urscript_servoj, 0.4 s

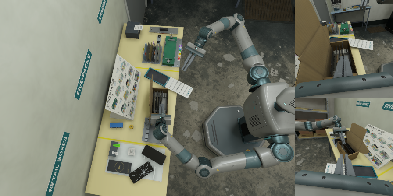R joints 79 87 -54 122 -63 53 -15, 534 -331 227, 56 67 -50, 77 -64 0, 6. L joints 76 11 -55 68 -76 76 -48, 701 -125 104, -11 -81 -58, -99 14 0, 2. Torso joints 503. Base. Camera 734 263 1360, 5 -34 -94, -100 6 -7
servoj([1.3819, 1.5190, -0.9382, 2.1373, -1.0996, 0.9186, -0.2562]) # right
rq_move(242) # right
servoj([1.3337, 0.1919, -0.9547, 1.1782, -1.3234, 1.3243, -0.8356]) # left
rq_move(251) # left
set_torso([0.503])
set_base([0.000, 0.000, 0.0000])

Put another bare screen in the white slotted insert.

rq_move(239) # right
servoj([1.3040, 0.1956, -0.9633, 1.1844, -1.3338, 1.3070, -0.8550]) # left
rq_move(254) # left
set_base([0.000, 0.000, 0.0001])
